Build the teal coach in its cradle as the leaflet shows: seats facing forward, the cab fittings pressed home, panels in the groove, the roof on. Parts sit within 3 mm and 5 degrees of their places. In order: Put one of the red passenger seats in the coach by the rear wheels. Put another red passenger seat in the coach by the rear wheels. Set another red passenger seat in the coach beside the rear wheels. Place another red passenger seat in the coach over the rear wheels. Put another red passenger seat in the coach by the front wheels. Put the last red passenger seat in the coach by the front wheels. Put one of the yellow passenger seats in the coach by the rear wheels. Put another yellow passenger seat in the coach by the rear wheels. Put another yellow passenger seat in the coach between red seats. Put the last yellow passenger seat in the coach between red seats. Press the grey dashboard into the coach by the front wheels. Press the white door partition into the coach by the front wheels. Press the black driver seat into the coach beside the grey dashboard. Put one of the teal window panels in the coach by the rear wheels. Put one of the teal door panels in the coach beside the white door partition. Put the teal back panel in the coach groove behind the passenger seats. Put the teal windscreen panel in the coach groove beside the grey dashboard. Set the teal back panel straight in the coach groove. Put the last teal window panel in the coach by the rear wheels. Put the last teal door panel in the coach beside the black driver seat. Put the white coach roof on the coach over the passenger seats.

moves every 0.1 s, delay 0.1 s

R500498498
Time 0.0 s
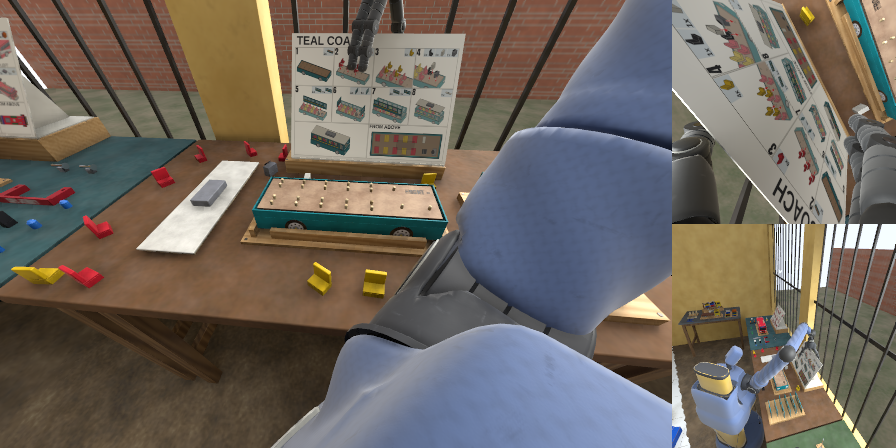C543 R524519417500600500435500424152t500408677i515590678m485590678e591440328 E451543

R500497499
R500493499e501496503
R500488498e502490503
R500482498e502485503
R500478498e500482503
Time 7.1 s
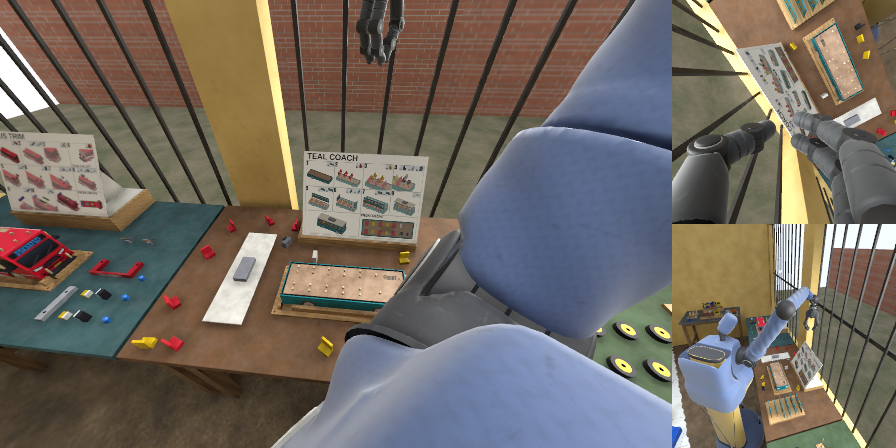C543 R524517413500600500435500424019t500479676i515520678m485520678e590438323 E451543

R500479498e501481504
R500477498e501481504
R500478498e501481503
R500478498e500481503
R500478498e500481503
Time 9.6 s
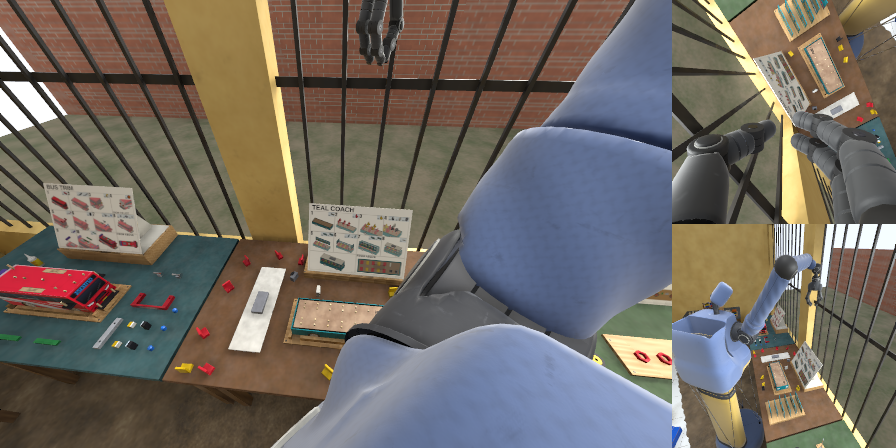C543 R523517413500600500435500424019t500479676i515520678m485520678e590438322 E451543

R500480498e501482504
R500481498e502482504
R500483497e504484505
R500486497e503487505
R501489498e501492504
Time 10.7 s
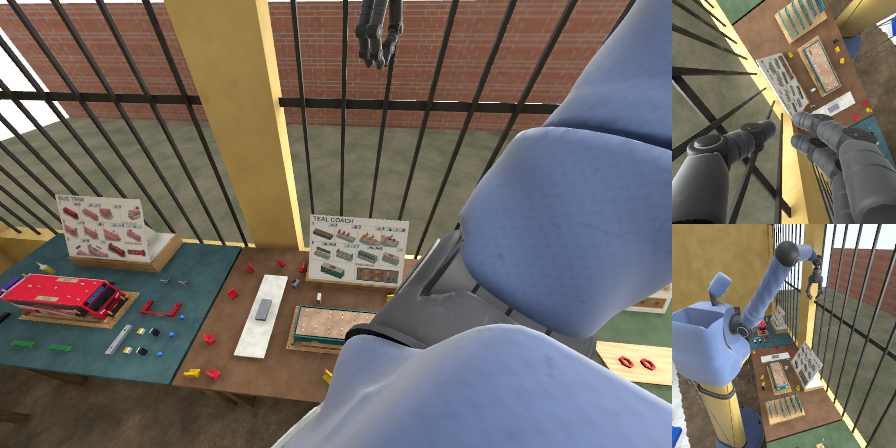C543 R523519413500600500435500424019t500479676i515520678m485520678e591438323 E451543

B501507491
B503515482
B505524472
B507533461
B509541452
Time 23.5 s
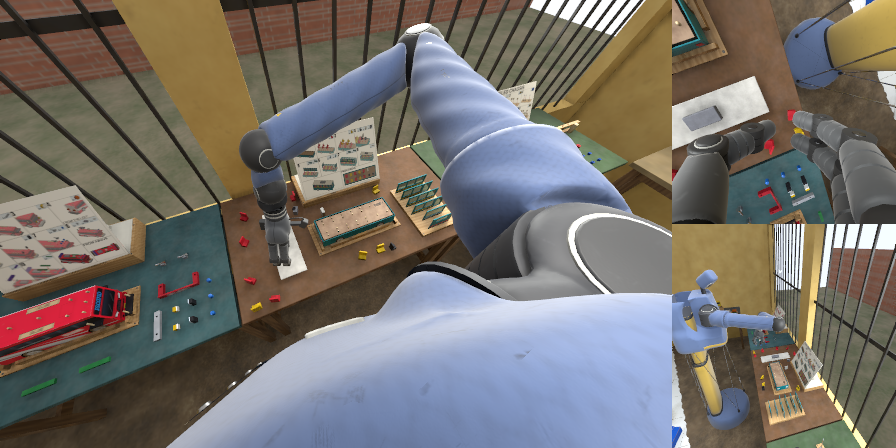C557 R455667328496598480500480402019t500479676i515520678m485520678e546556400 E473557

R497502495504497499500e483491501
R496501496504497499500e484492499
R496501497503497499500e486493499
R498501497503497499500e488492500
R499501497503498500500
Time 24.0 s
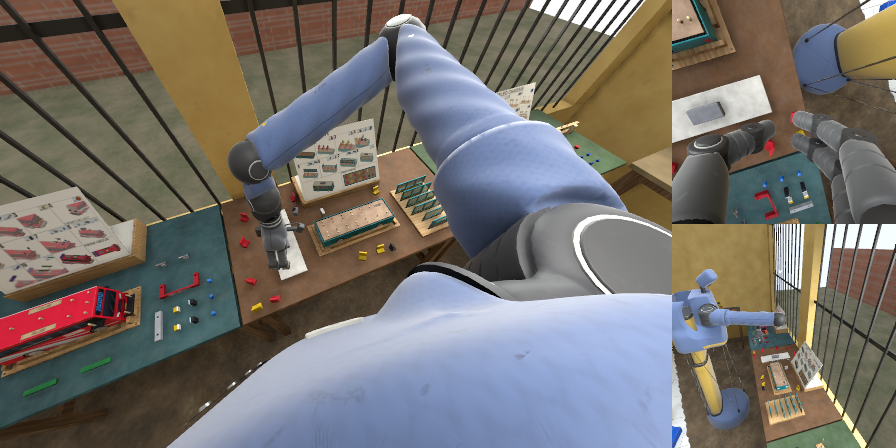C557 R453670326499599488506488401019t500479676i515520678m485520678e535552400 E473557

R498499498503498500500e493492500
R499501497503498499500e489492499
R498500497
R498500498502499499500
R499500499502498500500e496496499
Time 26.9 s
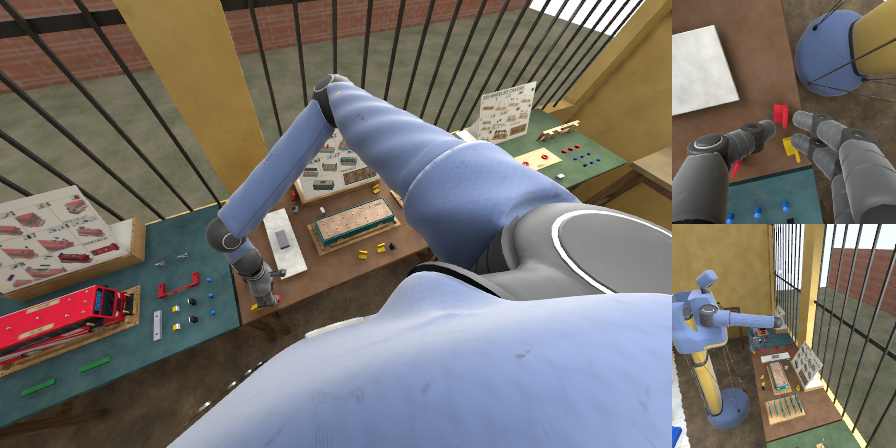C557 R437707307502600494511494401019t500479676i515520678m485520678e498576389 E473557

hold
hold
R501500499i500499500m500499500
R501509498t500504500i500495500m500495500
R502517498500501501500
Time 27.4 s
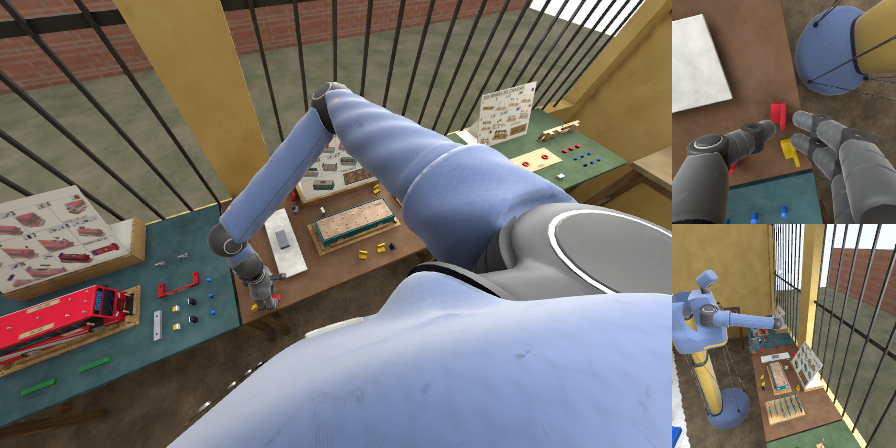C557 R437711306501600495511494401018t500479676i515519678m485519678e497580388 E473557

R501519499t500504500i500495500m500495500
R500517499t500504500i500495500m500495500
R500510498t500504500i500495500m500495500
R500503499501500500500t500504500i500495500m500495500
Rt500499500i500499500m500499500
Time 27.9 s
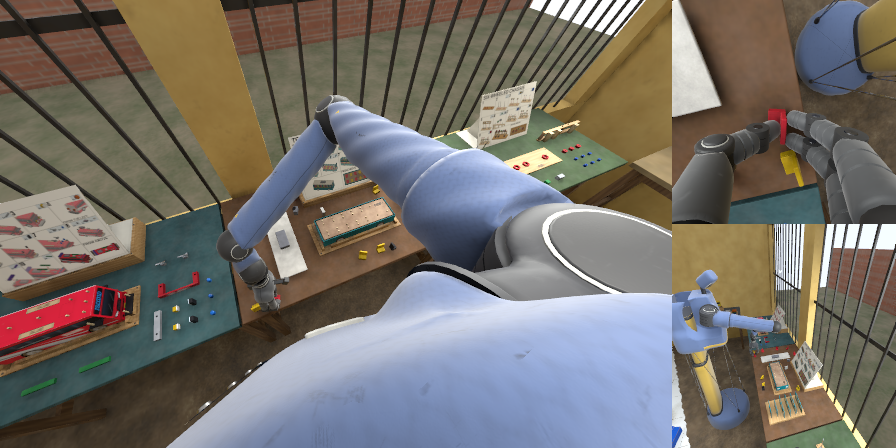C557 R437719306501600494510494401005t500485676i515512678m485512678e498587386 E473557

R500497500t500504498i500497498m500497498
R502489504500504500500t500508496i500494497m500494497
R506480510500509500500t500512495i500492496m500492496e516485510
R514479525500515500500e532481516
R521483538500519500500t500510496e549484519
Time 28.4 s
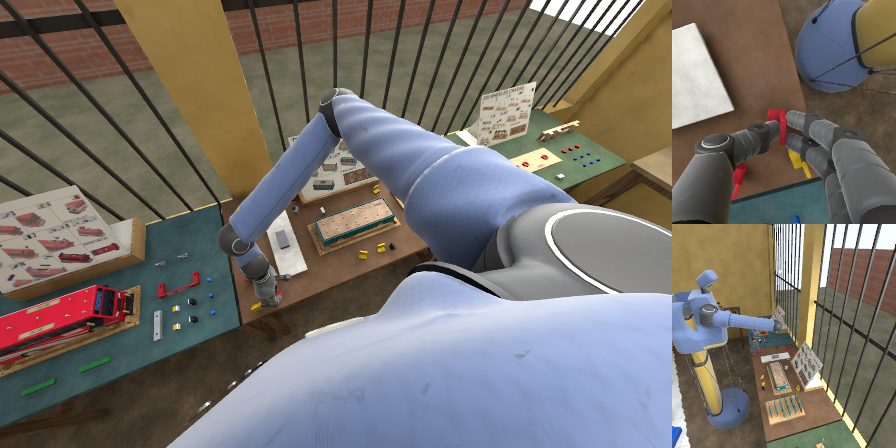C557 R440714310500600495501495400002t500486676i515511677m485511677e501584388 E473557

R525485546500520500500e558484519
R525486546500520500500e558484516
R525486546500521500500e558483513
R524486545500521500500e556485509
R524486546500521500500e555485506
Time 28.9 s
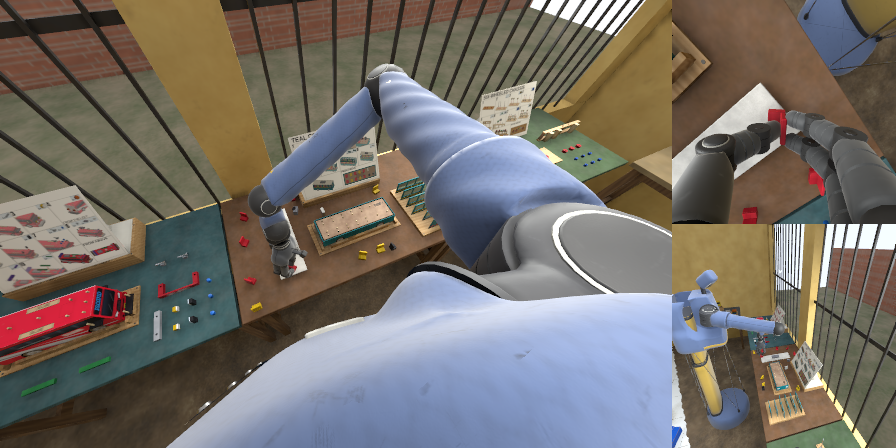C557 R453706336497600495462495408002t500486676i515511677m485511677e530574397 E473557

R525486546500521500500e553485503
R525485547500521500500e553485501
R525486546500521500500e550486499
R525487546501520500500
R525487547501521499500
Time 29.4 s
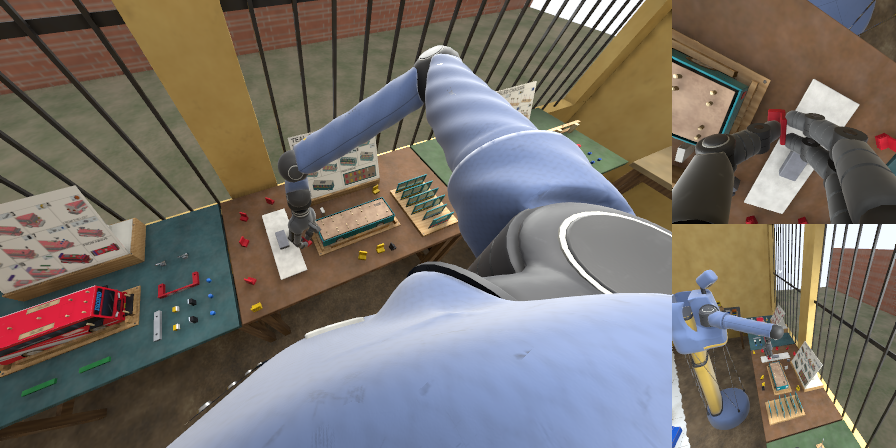C557 R467699362495600496429494430002t500486676i515511677m485511677e559566398 E473557

R525488546500521499500
R523490542500519500500e536490494
R517496532501515500500
R511502521501510500500
R505503509501505500500
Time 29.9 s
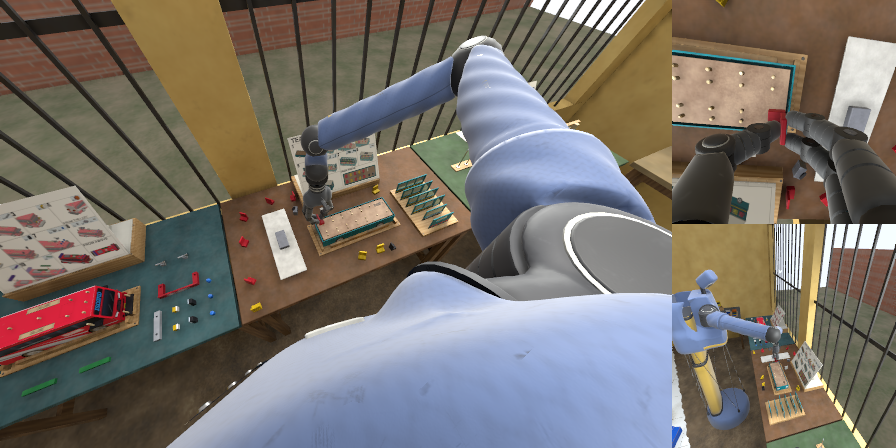C557 R479695384495600498409494458002t500486676i515511677m485511677e578561396 E473557

R501500502
hold
hold
hold
R500505499
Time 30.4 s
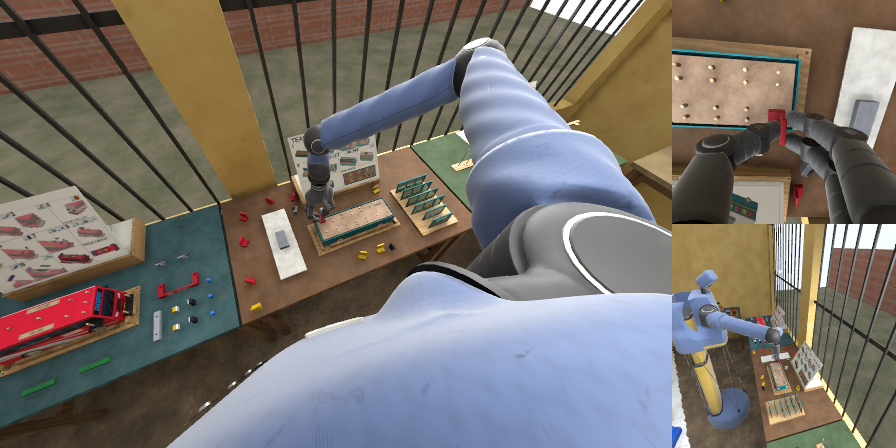C557 R480696386495600498408494461002t500486676i515511677m485511677e581561395 E473557

R500511499500501500500
R499511499
R499508499
R500504499
hold
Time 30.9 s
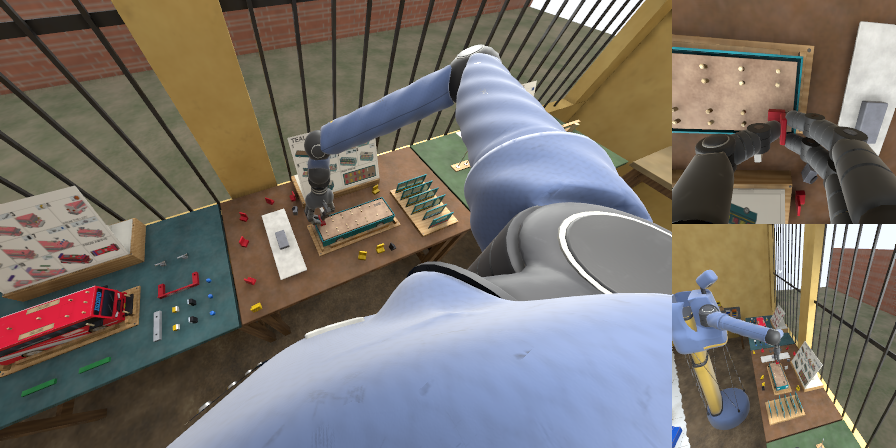C557 R480701386495600498408494462002t500486676i515511677m485511677e579565395 E473557

hold
hold
hold
R499501498t500507497i500494498m500494498
R499503498t500502499i500498499m500498499
Rt500499500i500501500m500501500
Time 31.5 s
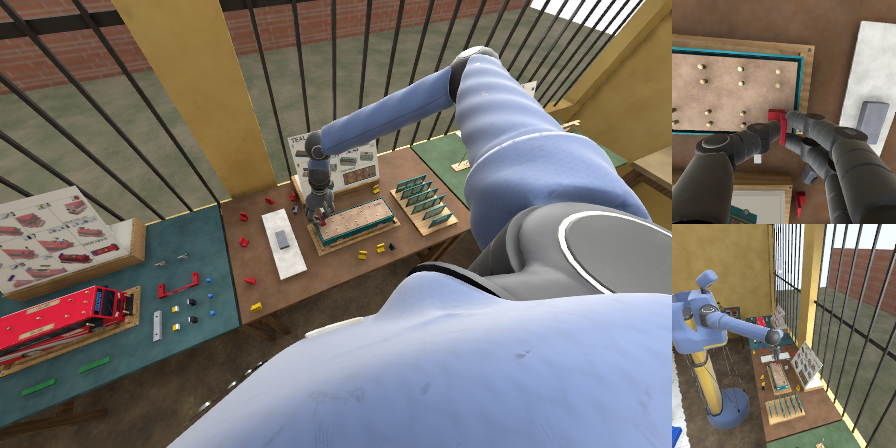C557 R480702386495600498408494462002t500486676i515511678m485511678e580565395 E473557

R500499499t500498500i500502500m500502500
Rt500497500i500503500m500503500
Rt500497500i500504500m500503500
Ri500504500m500504500
R499497499t500497500i500505500m500505500
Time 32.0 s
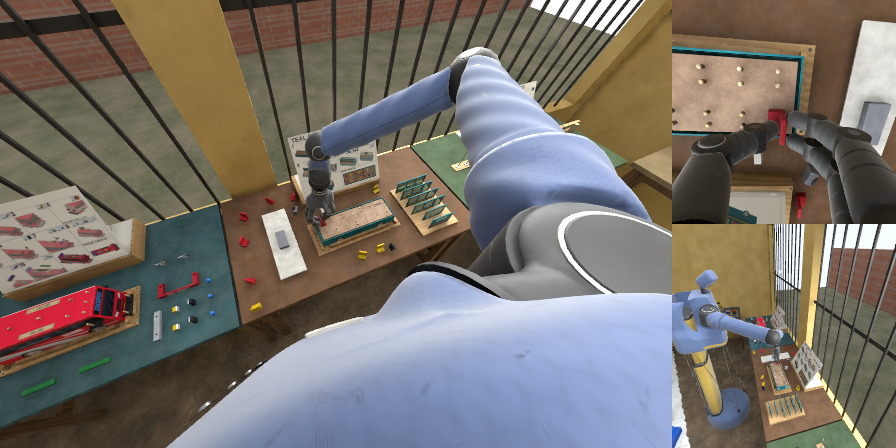C557 R480702386494600498408494462010t500482676i515515678m485515678e580566395 E473557

R499485498
R496472498500501500500i500503500m500503500e501485501
R482469496500505500500t500499501e488485504
R465474492500508500500e472491507
R452489490500510499500e454503508
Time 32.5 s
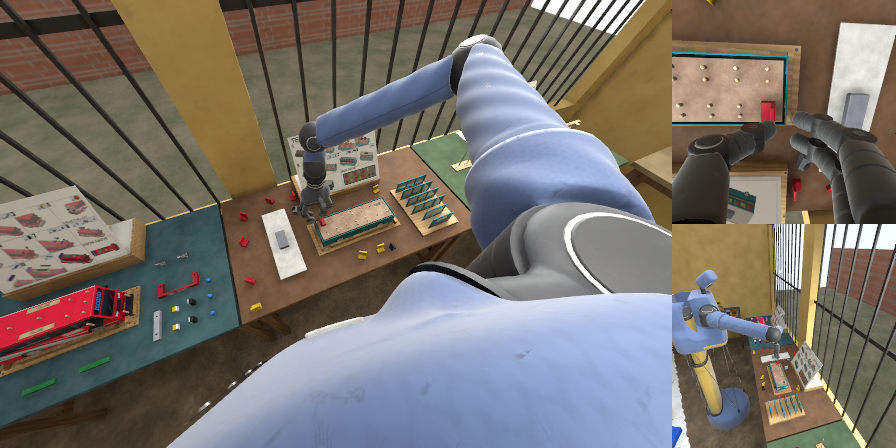C557 R474692386494600499406494466018t500479676i515520678m485519678e578560396 E473557

R443502489500511499500e443512507
R441510488500510500500e443514505
R442511488500510500500e444514502
R443511488500511500500e443518498
R442511488501511501500e445519495
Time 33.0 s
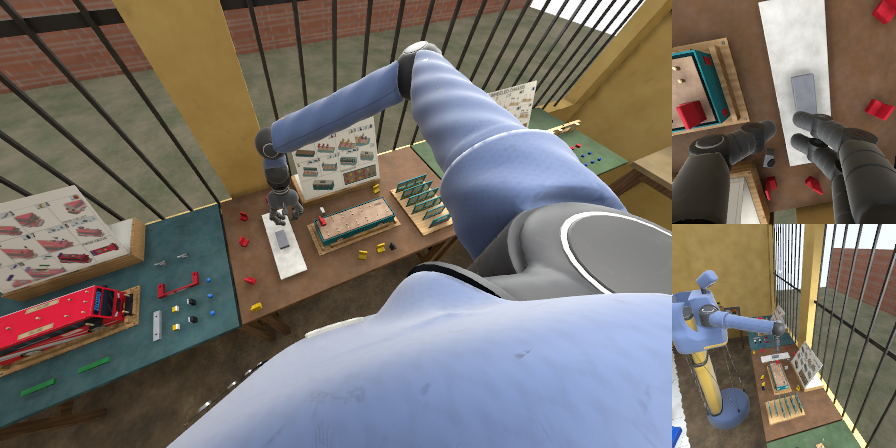C557 R444695380495600499401495486018t500479677i515520678m485520678e548565399 E473557

R442512488501510501500e446518493
R442511488501510501500e445518490
R442511488501510501500e448516488
R442512488501510501500e448517485
R444513489501510501500e448518482
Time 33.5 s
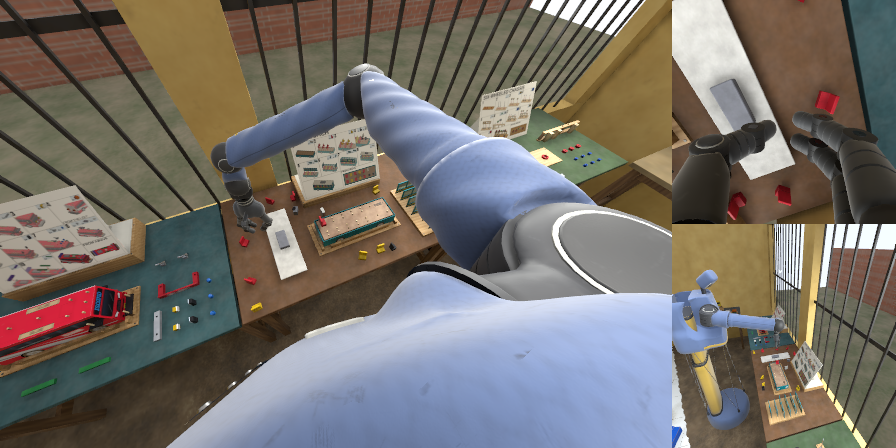C557 R412702374495600500400495506018t500479677i515520678m485520678e517574395 E473557

R448513490501510501500e451519480
R463516493501508501500e465518483
R479518495501506501500
R492511498t500499500
R499503499
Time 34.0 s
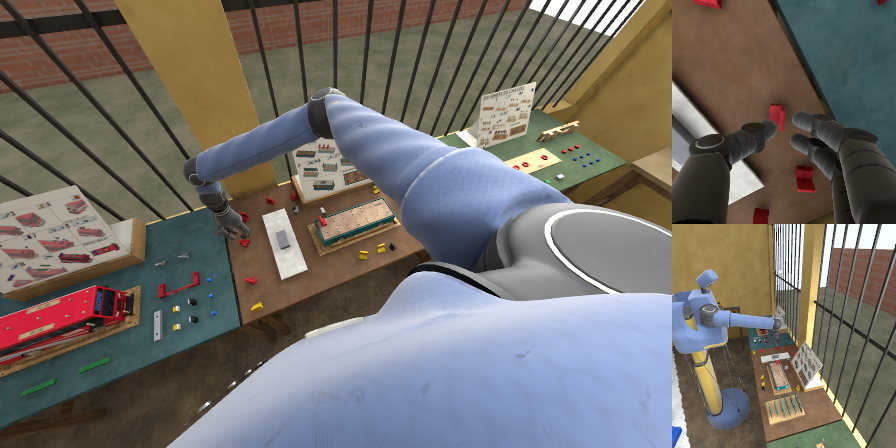C557 R391711371495600501402495521018t500479677i515520678m485520678e495583386 E473557

hold
hold
R500507499t500505500i500497501m500497501
R501515500t500506500i500496501m500496501
R501518500t500506500i500495500m500495500
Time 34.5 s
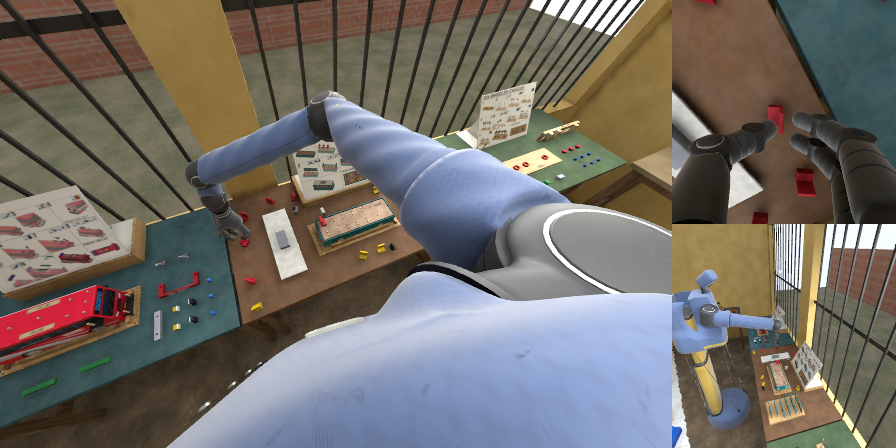C557 R391714371495600501402494521015t500481677i515519678m485518678e494584385 E473557

R500515500t500506500i500494500m500494500
R500509498t500506500i500494500m500494500
R500501498t500506500i500494500m500494500
Rt500503499i500498499m500498499
R501497499t500507496i500495497m500495497
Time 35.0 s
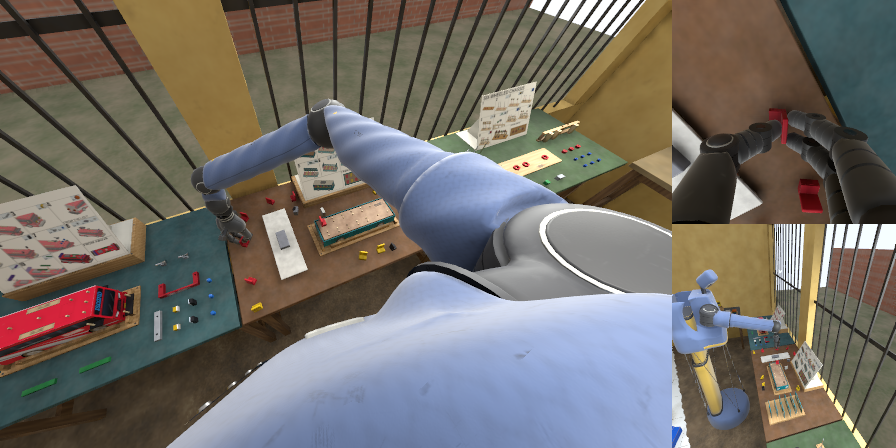C557 R392720371495600501402494521004t500487678i515513679m485513679e494589384 E473557

R505488499500498500500t500511494i500492496m500491496
R512479499500496500500t500512494i500490496m500490496e510485509
R530477500500493500500e527481516
R546479500500491499500e542483519
R554481501500491499500e547486518
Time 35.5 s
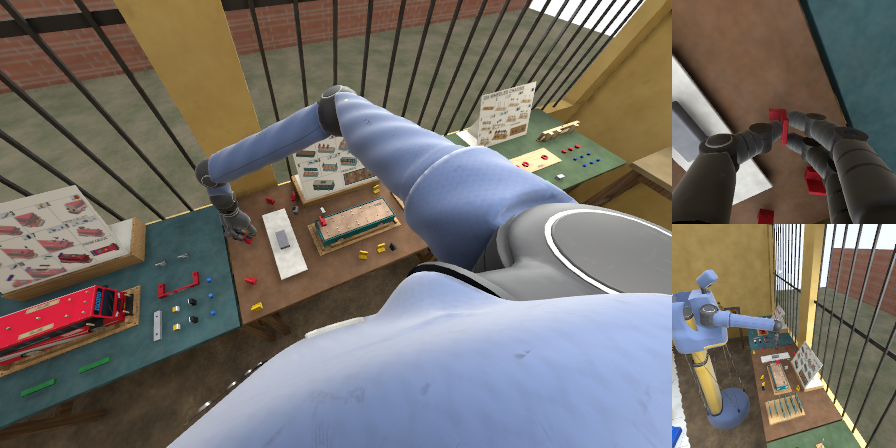C557 R402711372494600502401494513002t500488676i515512678m485512678e501583388 E473557

R555482500499491499500e549485516
R554482499499490499500e549484514
R554482499499490499500e550483512
R554482500499490499500e551485509
R553482500499491499500e552483507
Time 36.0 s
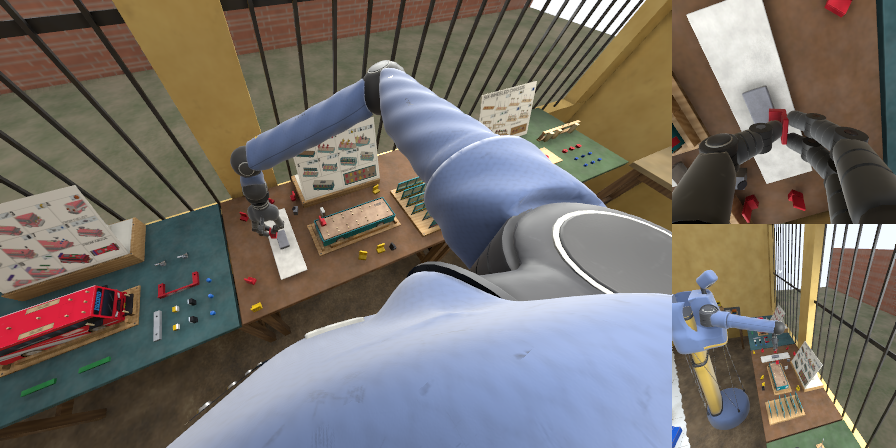C557 R431701372494600501400494495002t500488676i515512678m485512678e529573397 E473557

R554482500500491499500
R554482500500490499500
R554482500499490499500
R554482500499491499500e555482497
R554484500499491499500
